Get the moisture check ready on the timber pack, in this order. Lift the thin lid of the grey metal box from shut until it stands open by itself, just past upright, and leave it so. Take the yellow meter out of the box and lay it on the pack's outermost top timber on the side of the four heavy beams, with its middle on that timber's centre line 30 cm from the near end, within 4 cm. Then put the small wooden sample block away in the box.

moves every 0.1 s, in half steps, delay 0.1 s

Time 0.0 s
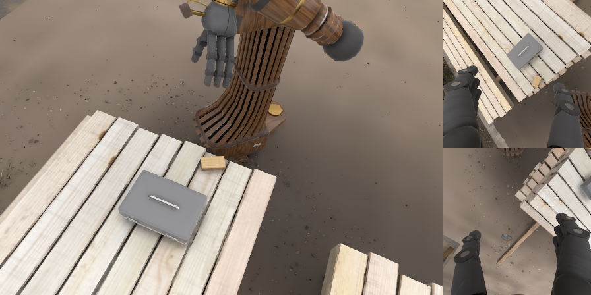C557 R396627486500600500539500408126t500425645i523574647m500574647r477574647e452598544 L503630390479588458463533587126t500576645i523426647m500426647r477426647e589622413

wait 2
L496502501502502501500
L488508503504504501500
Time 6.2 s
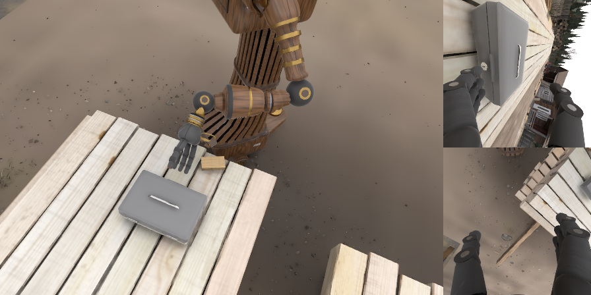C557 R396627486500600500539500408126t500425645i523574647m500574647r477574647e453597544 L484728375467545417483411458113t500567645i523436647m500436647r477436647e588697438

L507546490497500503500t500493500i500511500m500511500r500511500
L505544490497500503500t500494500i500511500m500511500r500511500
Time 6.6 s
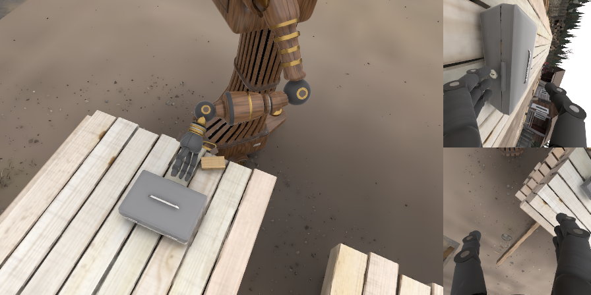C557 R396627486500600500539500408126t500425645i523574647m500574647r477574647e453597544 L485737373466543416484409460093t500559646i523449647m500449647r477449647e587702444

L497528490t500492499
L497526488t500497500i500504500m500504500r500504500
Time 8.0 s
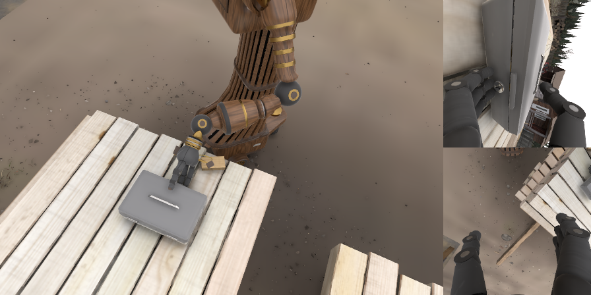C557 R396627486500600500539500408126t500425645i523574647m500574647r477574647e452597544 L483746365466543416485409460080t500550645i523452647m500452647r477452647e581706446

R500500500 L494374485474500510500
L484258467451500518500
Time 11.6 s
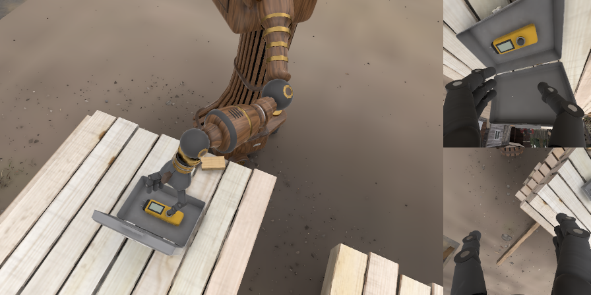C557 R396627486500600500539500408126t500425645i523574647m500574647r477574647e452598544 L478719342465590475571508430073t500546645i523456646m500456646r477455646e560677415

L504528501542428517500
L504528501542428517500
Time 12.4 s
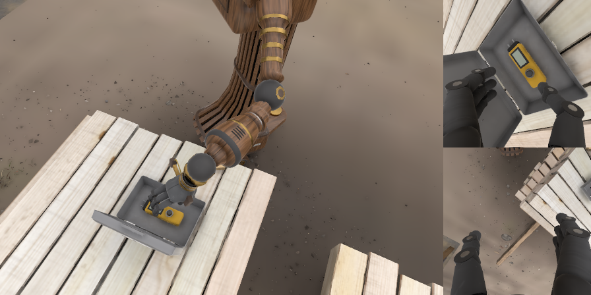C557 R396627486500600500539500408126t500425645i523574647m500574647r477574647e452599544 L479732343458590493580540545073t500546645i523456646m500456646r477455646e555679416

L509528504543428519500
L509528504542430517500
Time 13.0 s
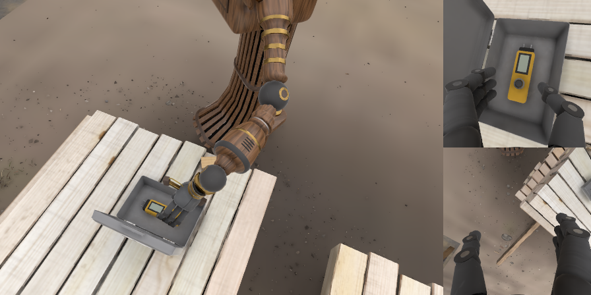C557 R396627486500600500539500408126t500425645i523574647m500574647r477574647e453597544 L481741344446584496520517596073t500546645i523456646m500456646r477455646e559681418

L502504501507488504500
R502498501 L502500501
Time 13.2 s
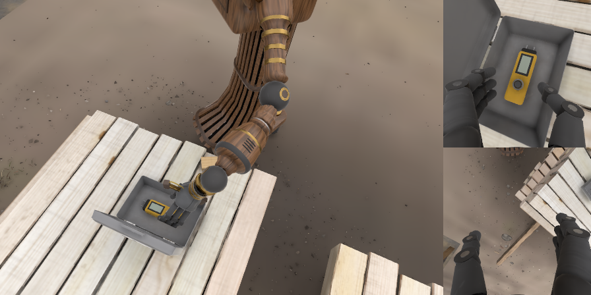C557 R396627486500600500539500408126t500425645i523574647m500574647r477574647e453597544 L481742344445583496512513598073t500546645i523456646m500456646r477455646e560682418

hold
R500500500
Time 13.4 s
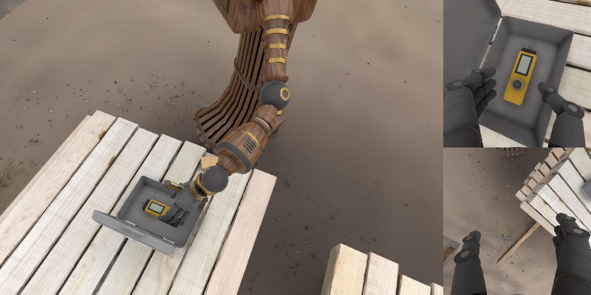C557 R396627486500600500539500408126t500425645i523574647m500574647r477574647e453597544 L481741344444583496511513599073t500546645i523456646m500456646r477455646e560682418

R499500498
hold
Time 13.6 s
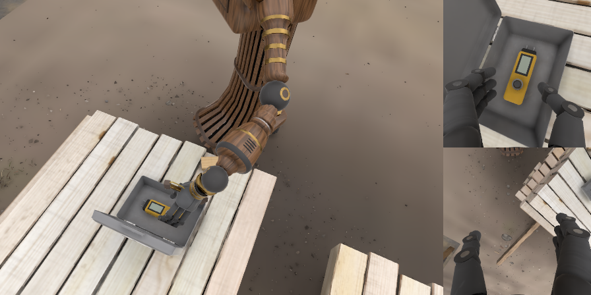C557 R396627486500600500539500408126t500425645i523574647m500574647r477574647e452598544 L481741344444583496511513599073t500546645i523456646m500456646r477455646e560682418

L498500501
L496500501
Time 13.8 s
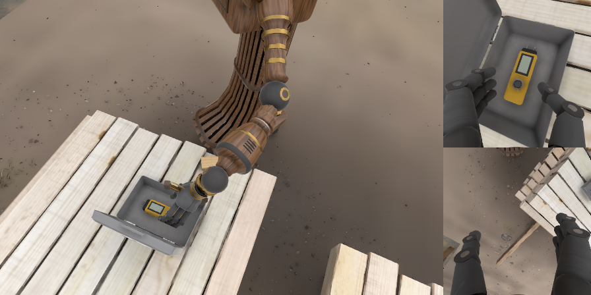C557 R396627486500600500539500408126t500425645i523574647m500574647r477574647e452598544 L481742344444583496511513599073t500546645i523456646m500456646r477455646e560682418

hold
R499500502 L498500501
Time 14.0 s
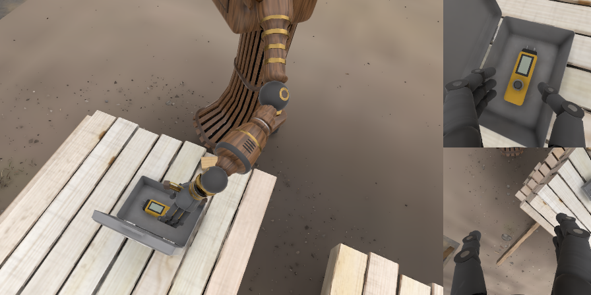C557 R396627486500600500539500408126t500425645i523574647m500574647r477574647e452598544 L481742344444583496511513599073t500546645i523456646m500456646r477455646e559682418

L498500501
hold
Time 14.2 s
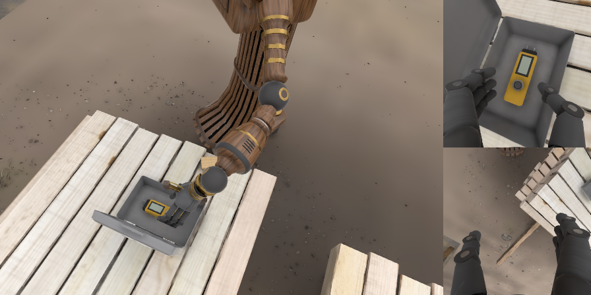C557 R396627486500600500539500408126t500425645i523574647m500574647r477574647e452597544 L480742344444583496512513599073t500546645i523456646m500456646r477455646e559682418

L496502501t500504500i500495500m500496500r500496500
L485514500
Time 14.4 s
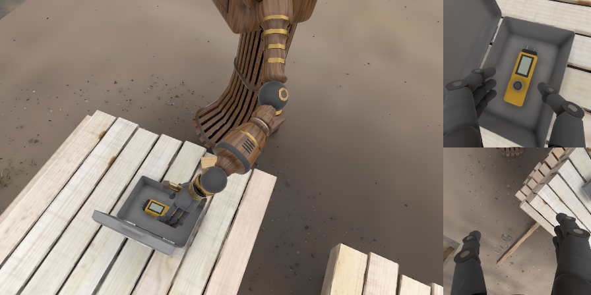C557 R396627486500600500539500408126t500425645i523574647m500574647r477574647e453597544 L480742344444583496512513599073t500546645i523455646m500455646r477455646e559682418

R500498500 L475526501m500496500
L467534501t500502500i500499500m500498500
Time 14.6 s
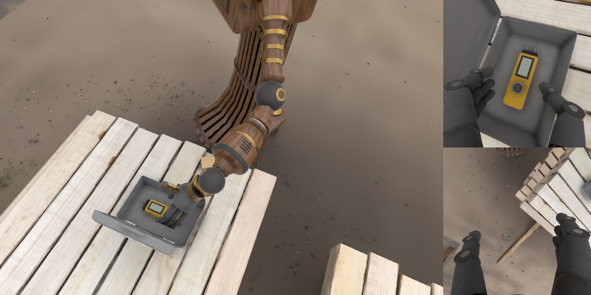C557 R396627486500600500539500408126t500425645i523574647m500574647r477574647e453597544 L478744344444583496512513599079t500549645i523452647m500452647r477452647e556683418

L469538501499502498500
L480534504
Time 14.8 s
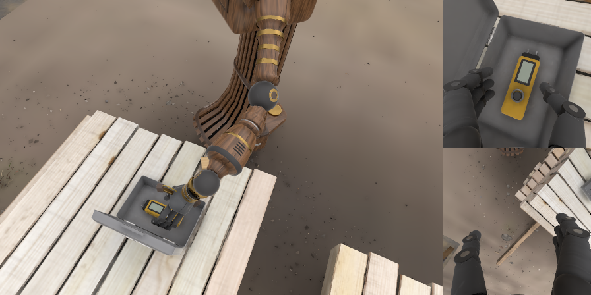C557 R396627486500600500539500408126t500425645i523574647m500574647r477574647e452598544 L475748344444583496512513599081t500550645i523451647m500451647r477451646e551684419

L490526503
L492522502
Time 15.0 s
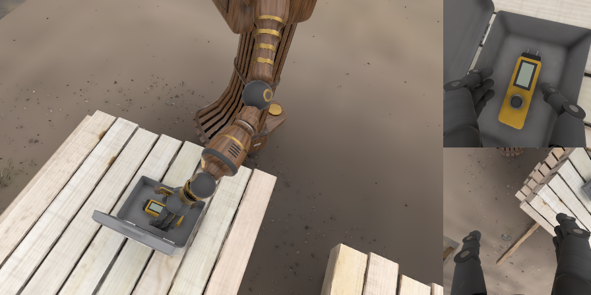C557 R396627486500600500539500408126t500425645i523574647m500574647r477574647e452598544 L473752344445583496513512598081t500550645i523451647m500451647r477451646e546684420

L492518500
R498502501 L494510500
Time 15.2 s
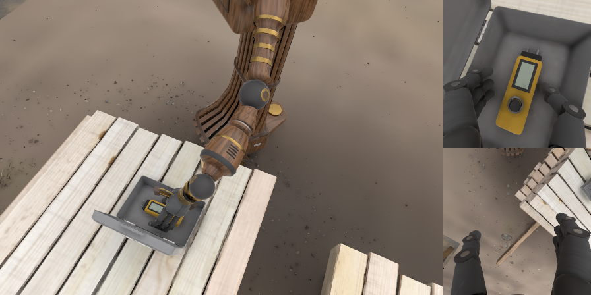C557 R396627486500600500539500408126t500425645i523574647m500574647r477574647e452599544 L472754345445583497513513598081t500550645i523451647m500451647r477451646e543684420

hold
hold
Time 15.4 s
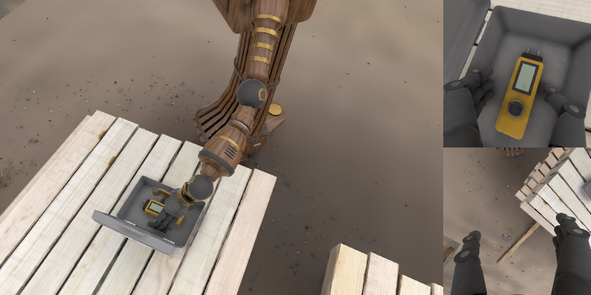C557 R396627486500600500539500408126t500425645i523574647m500574647r477574647e452599544 L472755344445583497513513598081t500550645i523451647m500451647r477451646e542684420

hold
L504502501t500494500i500506500m500506500r500506500
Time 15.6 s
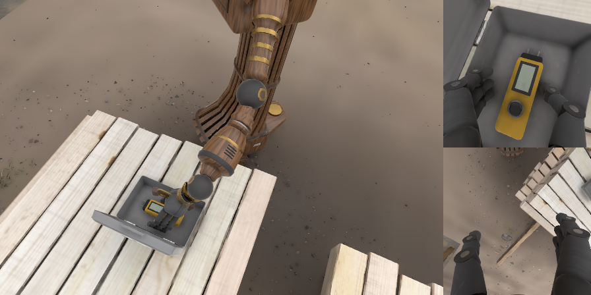C557 R396627486500600500539500408126t500425645i523574647m500574647r477574647e452598544 L472755344445583497513512598081t500550645i523451647m500451647r477451646e541684420

Lt500488500i500512500m500512500r500512500
Lt500488500i500512500m500512500r500512500
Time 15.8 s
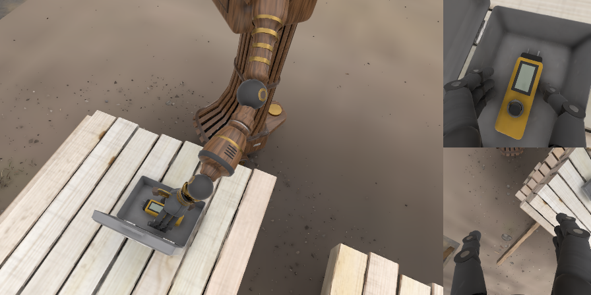C557 R396627486500600500539500408126t500425645i523574647m500574647r477574647e452598544 L472755345445583497513512598077t500549645i523454647m500454647r477454646e542684420

Li500512500m500512500r500512500
Lt500506500i500512500m500512500r500512500
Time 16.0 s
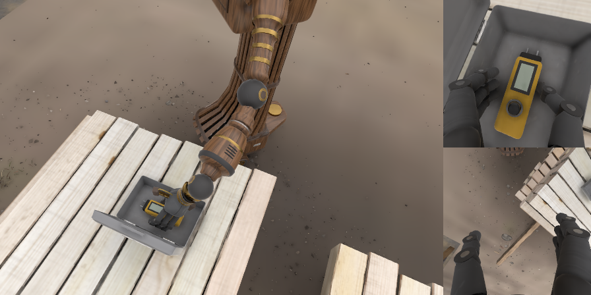C557 R396627486500600500539500408126t500425645i523574647m500574647r477574647e452598544 L472755345445583496513513598061t500541645i523462647m500462647r477460647e542684420

Li500505500m500505500r500512500
Li500505500m500505500r500505500
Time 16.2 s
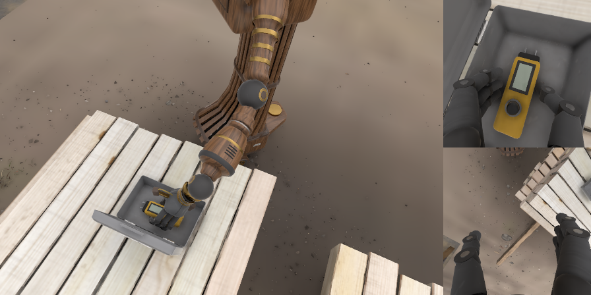C557 R396627486500600500539500408126t500425645i523574647m500574647r477574647e452598544 L472755344445583496513513598056t500543645i523469647m500469647r477465647e542684420

Li500503500m500503500r500505500
Li500503500m500503500r500505500
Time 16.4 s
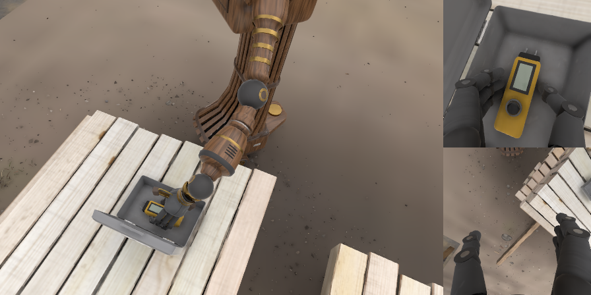C557 R396627486500600500539500408126t500425645i523574647m500574647r477574647e452598544 L472754344445583496513514598059t500547645i523471647m500471647r477467647e542685420

hold
Lr500506500
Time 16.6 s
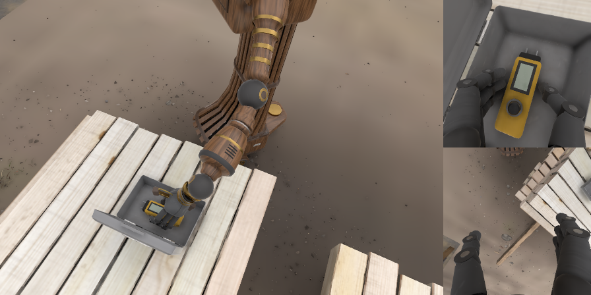C557 R396627486500600500539500408126t500425645i523574647m500574647r477574647e452598544 L472754344445583496513514598058t500548645i523472647m500472647r477468647e542685420

Lt500490499i500504499m500504499r500505499
R502498499 L501504504t500477497i500510497m500510497r500511497
